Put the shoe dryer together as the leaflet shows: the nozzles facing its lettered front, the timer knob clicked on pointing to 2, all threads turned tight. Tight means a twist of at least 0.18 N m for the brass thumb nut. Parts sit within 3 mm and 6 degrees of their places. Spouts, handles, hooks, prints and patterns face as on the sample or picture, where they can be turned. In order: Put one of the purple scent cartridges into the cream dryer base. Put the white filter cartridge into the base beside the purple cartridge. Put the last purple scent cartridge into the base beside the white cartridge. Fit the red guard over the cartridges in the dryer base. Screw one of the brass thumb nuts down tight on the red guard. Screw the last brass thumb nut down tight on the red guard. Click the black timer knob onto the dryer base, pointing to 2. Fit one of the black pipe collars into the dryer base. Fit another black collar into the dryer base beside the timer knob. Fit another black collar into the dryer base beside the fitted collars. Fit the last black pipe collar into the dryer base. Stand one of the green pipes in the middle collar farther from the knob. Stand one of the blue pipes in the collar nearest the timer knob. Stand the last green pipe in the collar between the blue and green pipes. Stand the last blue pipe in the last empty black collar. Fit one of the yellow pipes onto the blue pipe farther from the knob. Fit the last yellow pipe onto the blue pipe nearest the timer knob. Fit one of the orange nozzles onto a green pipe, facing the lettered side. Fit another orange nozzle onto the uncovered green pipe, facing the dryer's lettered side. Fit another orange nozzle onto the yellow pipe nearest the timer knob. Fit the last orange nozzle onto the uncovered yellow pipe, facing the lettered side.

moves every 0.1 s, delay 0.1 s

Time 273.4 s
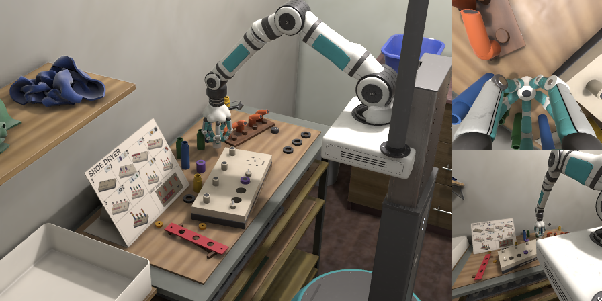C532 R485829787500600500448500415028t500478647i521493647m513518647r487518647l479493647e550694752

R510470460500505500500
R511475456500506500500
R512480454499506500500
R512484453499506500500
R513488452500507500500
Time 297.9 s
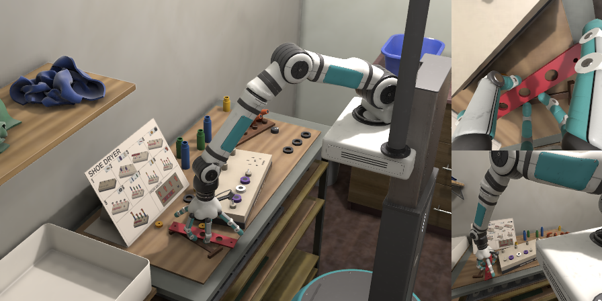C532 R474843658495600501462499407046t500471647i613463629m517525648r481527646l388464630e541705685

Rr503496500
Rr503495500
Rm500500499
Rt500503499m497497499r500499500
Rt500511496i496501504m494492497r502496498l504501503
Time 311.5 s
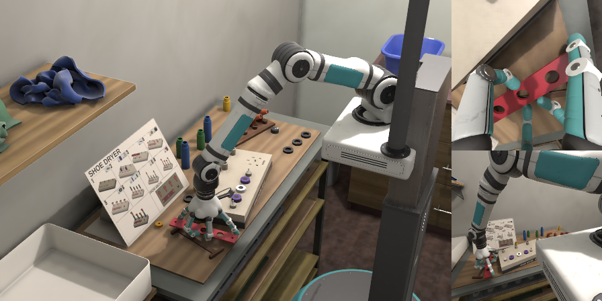C532 R474841657496600501466500406040t500469633i598467641m515522633r485522633l403467641e542704684

hold
Rt500504497i497502502
Ri499501501l506503504
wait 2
R502491502i500501500l505503503
R504482505500501500500
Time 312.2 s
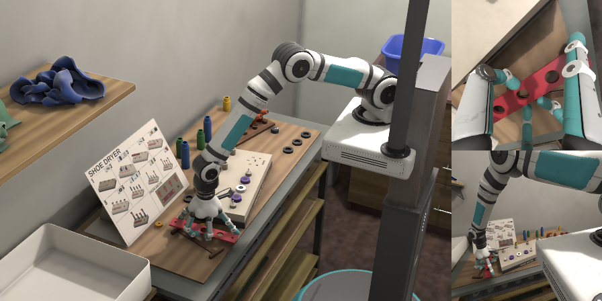C532 R474841657496600501466500406040t500469633i599467640m515522633r485522633l404467642e542704684

R508472514500504500500
R512466524500509500500
R517465533500521499500
R520470537500534498500
R522477537500540497500
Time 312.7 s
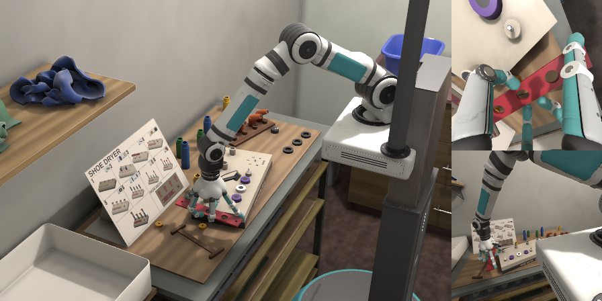C532 R479826666497600502450500414040t500469633i599467641m515522633r485522633l404467642e548690691

R523484535499542497500
R523488534499542498500m500495498r499494498
R524491535499542498500
R526494536498542498500
R527496537498540499500
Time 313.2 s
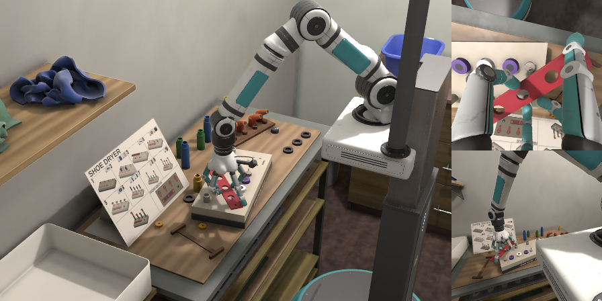C532 R492818686502600500403502476040t500469633i599467641m515522633r485522633l404467642e555678702

R524502534499533499500
R520509529499525499500
R513514518500514499500
R507514509
R503509503500501500500
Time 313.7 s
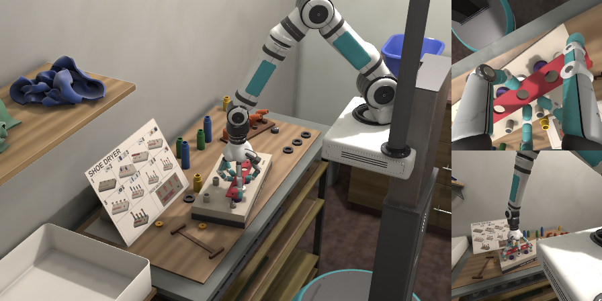C532 R503821702502600496405504530040t500469633i599467641m515522633r485522633l404467642e558674711

R502503501
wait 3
R501499500
hold
hold
R501500500
R501502501r498494498
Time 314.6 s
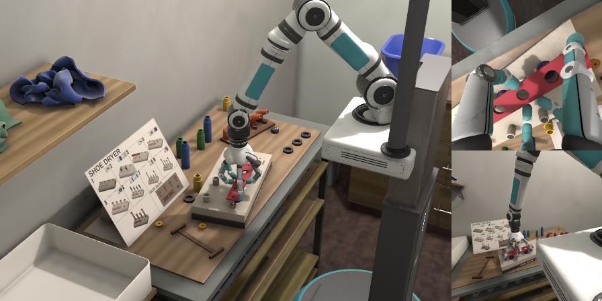C532 R504824702503600496405504531040t500469633i599467641m515522633r485522633l404467642e557675711

R501504501500499501500
R501504501
R502504501
R502504500
R501504500
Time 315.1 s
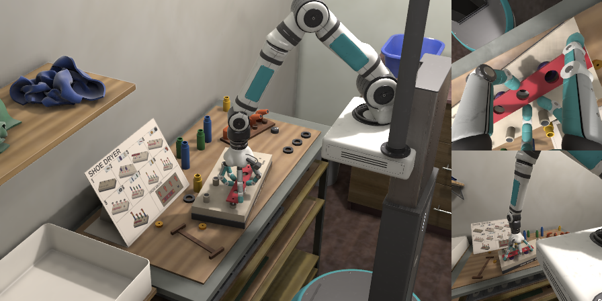C532 R504826703502600496405503530040t500469633i599467641m515522633r485522633l404467642e555676711

R501503500
R501503501
R501503501
R501503501
R501504500
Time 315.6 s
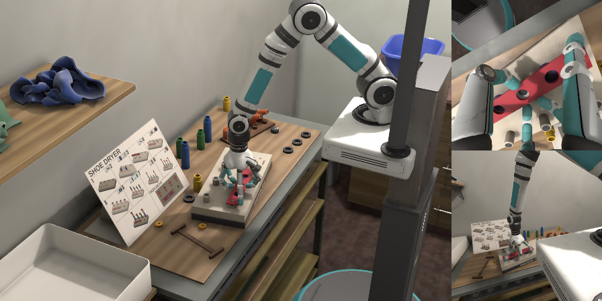C532 R504829703502600496405503530040t500469633i599467641m515522633r485522633l404467642e554678711

R502503500
hold
hold
Rt500504498i499501501r499496498l503503502
R501498501t500501499i501500500m500498499r499498499l501501501
Rt500500501m500501500r499500500l501500500
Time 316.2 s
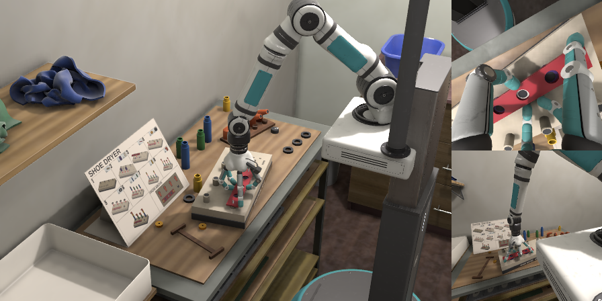C532 R504830703502600496405503530040t500469632i599467641m515522633r485522633l404467641e553679710

R501496500t500499500r499501500l501500500
R501492499t500499501m501501500
R500487498t500498502m501501500r499501500
R495481494t500497505m502502500r498503500
R490477489t500494508i507498495m506507505r495507506l493499496
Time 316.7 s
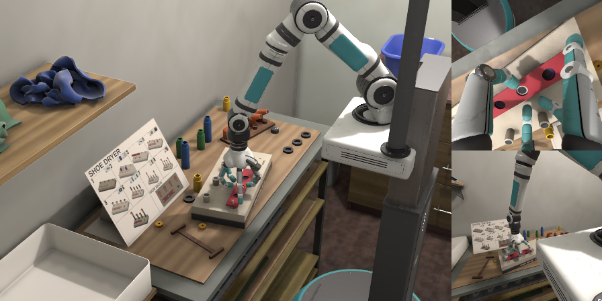C532 R503826702502600496405503530044t500467634i598467641m516523633r484523633l405467641e555677710

R487480484t500492509i506499496m507509508r493508509l490498494
R485485483t500495505i510498493l489498493
R487491485t500498501i506499496l490498492
R491495489t500499500m501501501l492498494
R496497495t500501498i504498496
